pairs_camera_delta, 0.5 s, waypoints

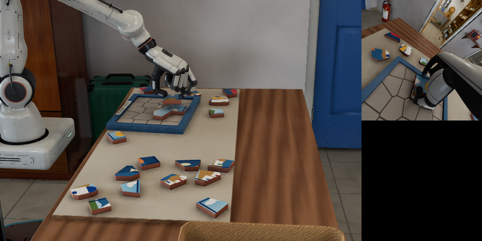R -24 -81 1895, 3 92 38, 98 5 -18, 27, tips 23 33 157, 24 100 157, 9 64 89, -14 60 80, -31 60 72. Base. Camera 697, -3 -93 -37

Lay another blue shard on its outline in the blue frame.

position x=+7 y=+40 z=-69 rotation rx=-0.6 ry=+9.7 rz=+3.9 grip=-16 thumb thumb_x=+1 thumb_y=+13 thumb_z=-4 index index_x=+2 index_y=-12 index_z=-4 middle middle_x=+0 middle_y=+0 middle_z=+0 ring ring_x=+0 ring_y=+0 ring_z=+0 little little_x=+1 little_y=-1 little_z=+0
